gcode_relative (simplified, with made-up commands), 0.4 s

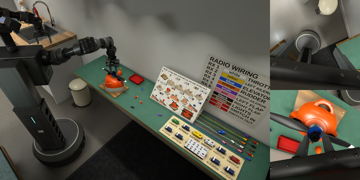R 96 -698 177, 0 0 -100, 17 99 0, 34. L 484 -41 289, 0 0 -100, 0 -100 0, 110. Base. Camera -1130 -758 1113, 72 -8 -69, -10 -99 0

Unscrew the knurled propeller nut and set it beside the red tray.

T1 G91 G1 X0.4 Y0.9 Z0.7 A0.1 B0.0 C-0.1 S31.0
